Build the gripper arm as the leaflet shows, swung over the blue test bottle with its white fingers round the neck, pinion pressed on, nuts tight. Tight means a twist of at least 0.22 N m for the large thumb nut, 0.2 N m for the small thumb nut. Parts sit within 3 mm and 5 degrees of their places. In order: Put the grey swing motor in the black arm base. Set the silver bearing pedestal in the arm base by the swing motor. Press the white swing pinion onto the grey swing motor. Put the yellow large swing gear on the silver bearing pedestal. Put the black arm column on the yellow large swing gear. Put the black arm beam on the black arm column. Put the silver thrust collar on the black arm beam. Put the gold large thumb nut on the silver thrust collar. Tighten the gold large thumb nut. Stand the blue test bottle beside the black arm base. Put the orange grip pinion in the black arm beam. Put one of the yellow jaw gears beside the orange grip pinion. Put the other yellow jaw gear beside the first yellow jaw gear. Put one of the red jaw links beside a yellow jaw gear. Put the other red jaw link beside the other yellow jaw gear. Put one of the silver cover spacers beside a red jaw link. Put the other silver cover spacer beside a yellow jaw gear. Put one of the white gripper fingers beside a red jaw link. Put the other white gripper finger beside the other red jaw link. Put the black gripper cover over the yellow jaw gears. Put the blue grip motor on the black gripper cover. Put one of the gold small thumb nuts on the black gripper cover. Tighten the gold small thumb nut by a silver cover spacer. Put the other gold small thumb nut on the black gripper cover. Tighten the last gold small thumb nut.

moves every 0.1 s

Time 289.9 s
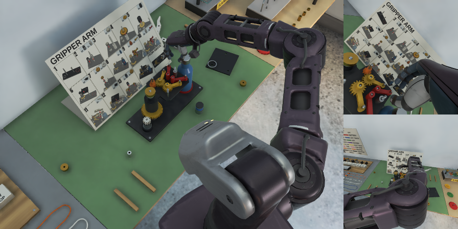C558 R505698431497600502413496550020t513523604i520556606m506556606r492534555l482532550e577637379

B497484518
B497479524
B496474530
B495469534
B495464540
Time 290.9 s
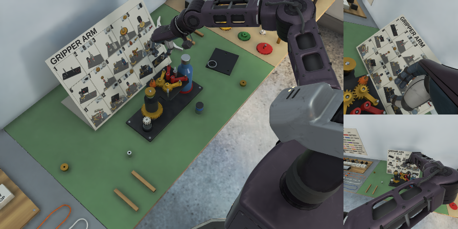C558 R493698435496600501402496522020t513523604i520556606m506556606r492534555l482532550e577637405

B493442565
B493440567
B493438569
B493436571
B492434573
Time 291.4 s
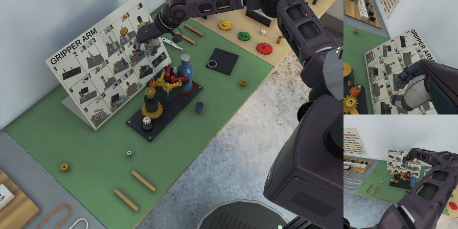C558 R482698435496600500400496496020t513523604i520556606m506556606r492534555l482532550e571637427

B492434574
B493434573
B493435572
B493435572
B493437570
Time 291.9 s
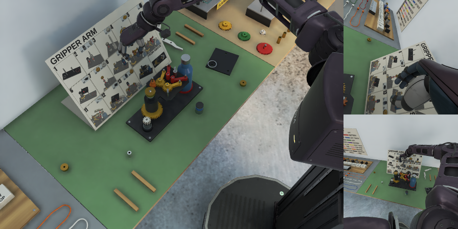C558 R470698432496600499405496469020t513523604i520556606m506556606r492534555l482532550e558637449

B493438569
B493442565
B493443563
B493447559
B494450556
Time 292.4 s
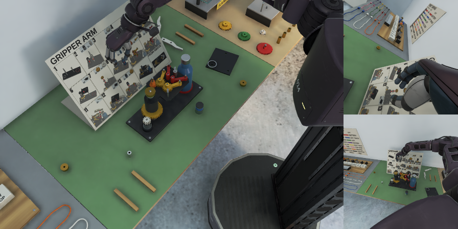C558 R461698428497600498415496448020t513523604i520556606m506556606r492534555l482532550e542637465

B494453552
B494457548
B495462542
B495467537
B496472531
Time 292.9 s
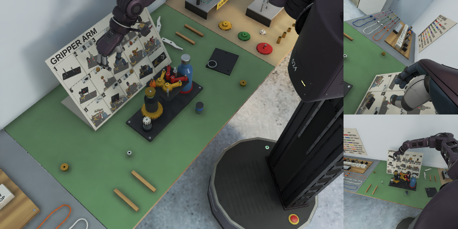C558 R455698423497600497424496435020t513523604i520556606m506556606r492534555l482532550e529637473

B496477526
B497482520
B498487514
B499493509
hold
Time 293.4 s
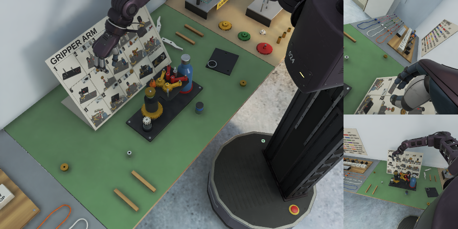C558 R454698421497600497428496430020t513523604i520556606m506556606r492534555l482532550e523637476

hold
R502499498
hold
hold
R504507489500503500500
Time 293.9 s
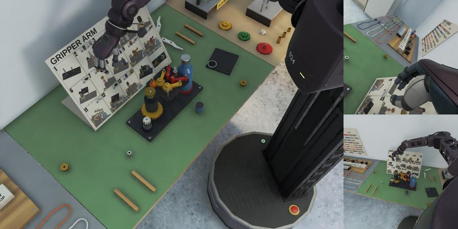C558 R454698421497600497428496431020t513523604i520556606m506556606r492534555l482532550e523637476

R507516477500506500500
R509524468501510500500
R511528463501515500500
R513531460501518499500
R513533458500521499500
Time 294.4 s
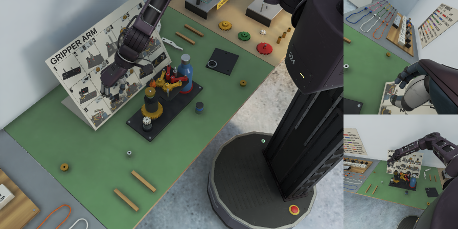C558 R459713402499600499413498450020t513523604i520556606m506556606r492534555l482532550e517638464

R512533457500523500500
R512533456500524500500
R512533457500523500500e493530450
R512532459500521500500
R511529462500517500500
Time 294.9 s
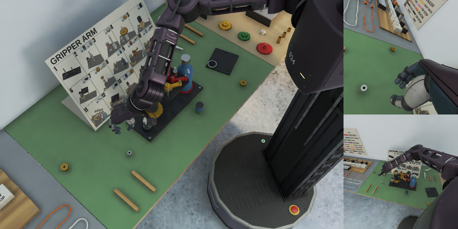C558 R465731380499600500401499488020t513523604i520556606m506556606r492534555l482532550e513654441

R510525468500513500500
R508520475500509500500
R506514482500506500500
R504507490
hold
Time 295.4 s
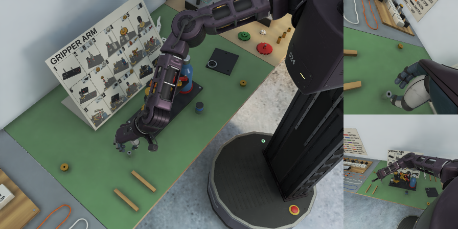C558 R467739370500600500400500501020t513523604i520556606m506556606r492534555l482532550e516663425

hold
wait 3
R500500500
hold
hold
hold
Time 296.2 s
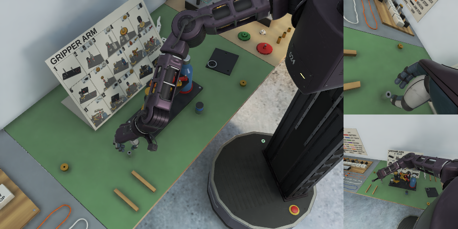C558 R467739370500600500400500500020t513523604i520556606m506556606r492534555l482532550e516663425

R502507499
R501515499
R501518499e504510490
R501517499
R501513500
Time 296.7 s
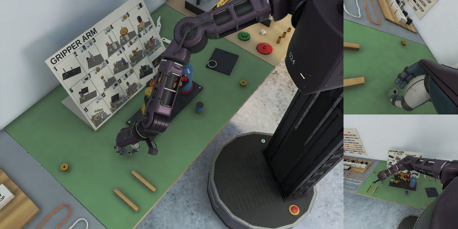C558 R467746370500600500400500500020t513523604i520556606m506556606r492534555l482532550e517667422

R501509500
R501504500
hold
hold
Rt500504501i500494500m500494500
hold
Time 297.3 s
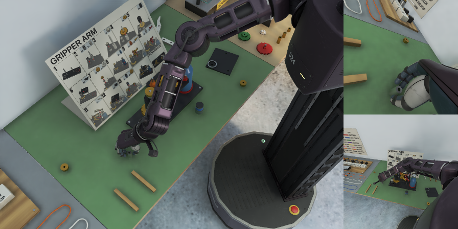C558 R467749370500600500400500500018t513523604i520555606m506555606r492534555l482532550e518669421

Rt500504500i500494499m500494499
Rt500503499m500498499
Rt500507498i499496499m499496499r500500499l500500499
Rt500503499i499499500m500499500r500499500
Rt501506498i499497499m500497499r500500499
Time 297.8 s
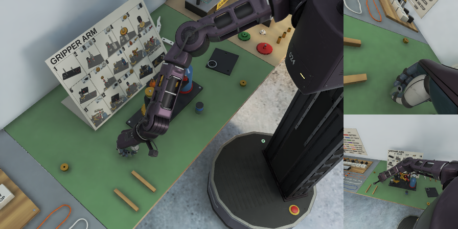C558 R467749370500600500400500500008t512528604i520549605m505549605r492534555l482532549e518669421

Rt501510497i499495498m500495498r500500497l500500498
Rt501511497i499494498l501500498
R501498499t501510497
R501487499r500500498l501501498
R501473499r500500498l500500498
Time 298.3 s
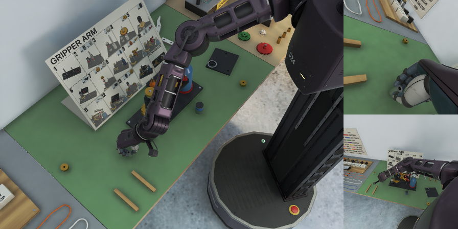C558 R467746370500600500400500500006t512530604i520549605m505548605r492534552l483533547e518668422

R501462500t501509497r500500498l500500498
R501455500e489469513
R501449500500499500500t501508497r500500498l500501498e489465512
R503447501501496500500
R507448506500491499500
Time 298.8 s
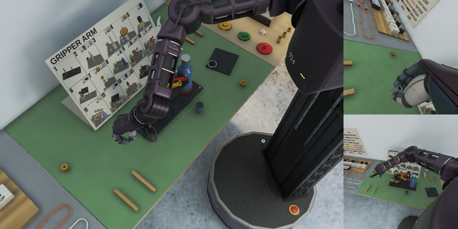C558 R467722370499600500400499498006t512530604i520548605m505548605r492534549l482534544e512652430

R513452514500487499500t501509497r499501499l500501499
R522463525500483500500e500471546
R530476535500480500500e506478557
R534487540499479499500
R535492540499479499500m500495497r500501499l500501499
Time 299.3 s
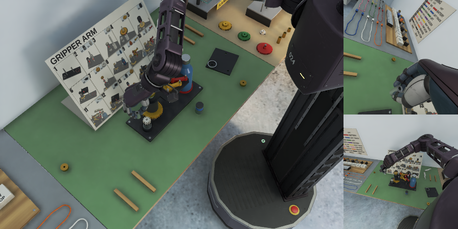C558 R479705385499600499406498467006t512530604i520548605m505548605r491535548l482534543e514639456

R536495540500480499500e522491556
R535495539500480499500e525490551
R531496535500484499500
R527496530500488499500
R521499523500492499500
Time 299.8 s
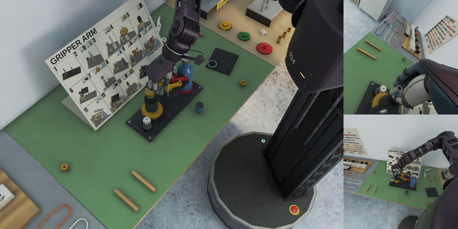C558 R496703404500600498420499440006t512529604i520548605m506548604r491535547l482535542e527636482

R515498516500495499500
R509499508500497499500t502507498i499496498m499496498r500501500
Rt502505499i499497499m499497499
R501500500l500500501
Rt501506499
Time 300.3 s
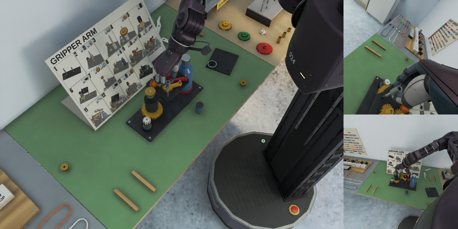C558 R500703409501600498423499436006t513529604i519549605m505548604r492536547l482535542e532636487

Ri500496499
R501501499500500501500t500507498i500495499
R501503499499500502500
R501504499499500502500
R501503499499500502500t501505499i499497499
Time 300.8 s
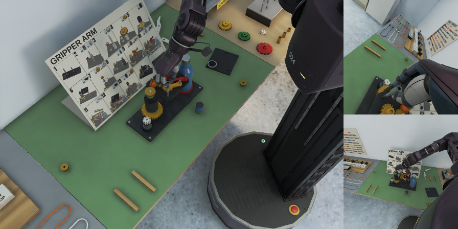C558 R500704409499600497423497436006t512529604i520548605m505548605r492536547l481535543e532637488

R501503499t501504499r500499501l501499501
R501503499t501503499m500498499
R501502499i499498499m500499500r500499502l501499502
R501502499r500499502
Rl500499502
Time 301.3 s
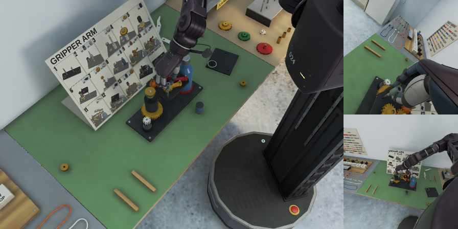C558 R500705409498600496423496436007t512528604i520548605m505548605r492535549l482534545e532639488

R500502499t501505499i499497499m500498499
Rt501506499i499496499m500497499l500500499
Rt501507498r500501499
hold
Rt500505499i500497499m500498499
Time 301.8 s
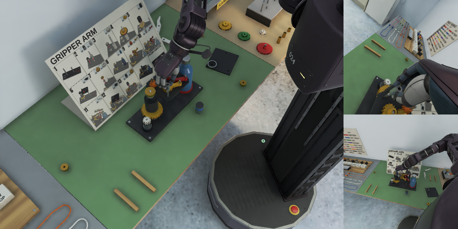C558 R500706409498600496423496436006t513529604i520549605m505548605r492535549l482534545e532639488

R501500500t500502499i500498499m500499499
R501504500r500499501l500500501
R502509499t500502500i500499500m501500500r500499502l500500502
R501513499t501504499i499498499m500499500
R501515499499500500500t501509498i499495499m500497499
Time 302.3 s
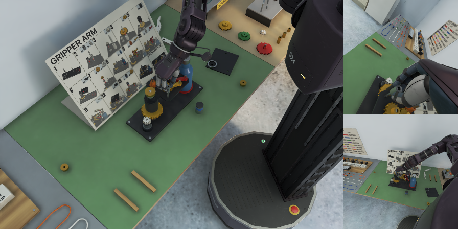C558 R500709409498600496423496436007t512528605i520549605m505548605r492534551l482534546e531641487

R501515499t501505499i499497499m500497499r500500499l500500499
R501513499t500503499m500498499
R501509499l501500500
R501506499t500502499i500498499
R501504500m500499499r500500501
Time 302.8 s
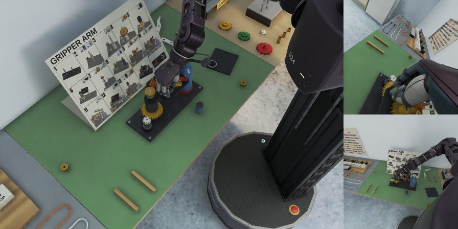C558 R500716409498600495423495436007t512529604i520548605m505548605r492534550l482534546e531645486

R501501500t501503499l500500501
Rt501504499i499497499m500498499
Rt501506499i499496499m500497499
Rt501505499i499497499r500500499l500500499
Rt500501500i500499500m500499500
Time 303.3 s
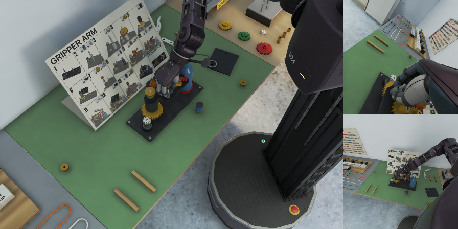C558 R500716409498600495423495436006t512529604i520549605m505548605r492534551l482534546e531645486

Rt500498500i500501500m500501500r500499500l501500500
Rt500496500i500503500m500504500r500500501l500500501
Rt500495500i500505500m500506500
Ri500507500m500507500r500500502l500500501
Rt500497500i500505500m500504500l500499502
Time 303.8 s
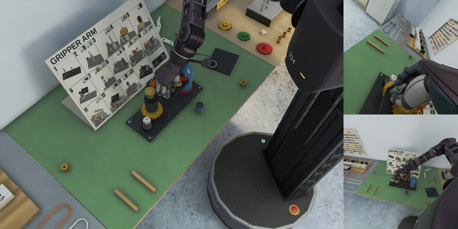C558 R500716409498600495423495436018t512524604i520555605m505555605r492534552l482534547e531645487

Ri500502500r500499502
Rr500500502l500499502
hold
Rr500500502
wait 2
R501488499l500500501e500489501
R500477501
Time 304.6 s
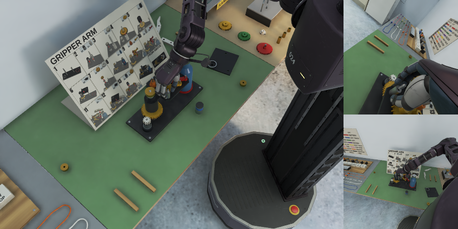C558 R500714409498600495423495436020t512523604i520556605m505556605r492534555l482532550e531644487

R497473510501500500500
R493476521501500499500
R489483531502500499500
R486490537502500499500e525497522
R487494535502500499500
